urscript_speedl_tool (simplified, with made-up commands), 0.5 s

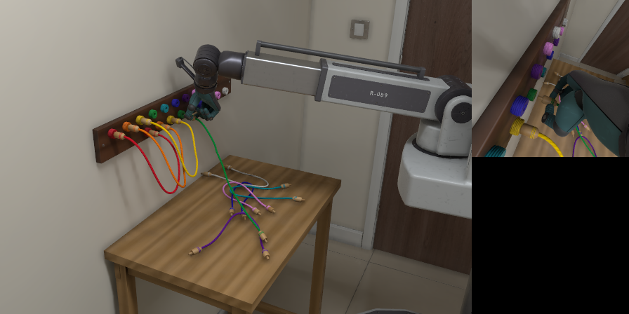R -129 521 1399, -49 87 -7, 48 34 81, 0, tips 17 36 104, 20 59 104, 7 32 69, -8 29 63, -17 31 56. Base. Camera 784, 0 42 91, 100 -1 0

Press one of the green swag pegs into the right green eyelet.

speedl(in_tool([0.018, -0.001, 0.008, 0.01, 0.00, 0.01]), a=5)
rq_move(254)
set_thumb([0.003, 0.002, -0.001])
set_index([0.000, 0.000, 0.000])
set_middle([0.000, 0.000, 0.000])
set_ring([0.000, 0.000, 0.000])
set_little([0.000, 0.000, 0.000])
set_base([0.000, 0.000, 0.000])
